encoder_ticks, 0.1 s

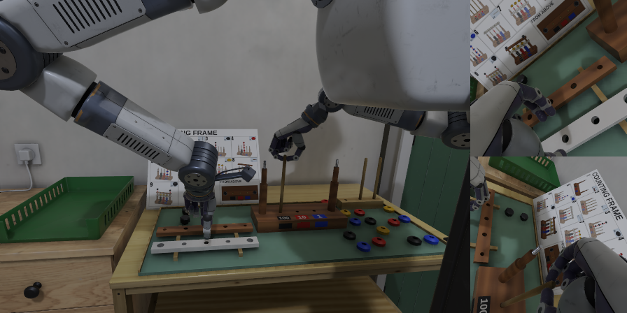R joints 42 23 -65 108 41 -64 11, 455 53 209, 3 3 -100, 50 86 4, 0, tips 18 35 106, 19 56 108, 6 45 65, -10 42 58, -22 41 52. L joints 31 71 -95 123 -13 -53 100, 328 287 77, 0 0 -100, -100 0 0, 46, tips 15 -16 124, 24 -77 125, 7 -77 125, -10 -40 66, -22 -39 60. Torso joints 876. Base. Camera -254 295 411, 96 -13 -25, -13 -99 2
2522,2313,1303,3274,2513,1322,2169,0,18,35,106,19,56,108,6,45,65,-10,42,58,-22,41,52,2403,2860,966,3449,1896,1448,3183,46,15,-16,124,24,-77,125,7,-77,125,-10,-40,66,-22,-39,60,876,0,0,2048

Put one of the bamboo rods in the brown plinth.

2516,2312,1301,3268,2509,1331,2166,0,18,38,104,20,52,106,6,45,65,-11,42,58,-21,40,53,2403,2860,966,3449,1896,1448,3183,46,15,-16,124,23,-78,125,7,-77,125,-10,-40,66,-21,-39,60,876,0,0,2048
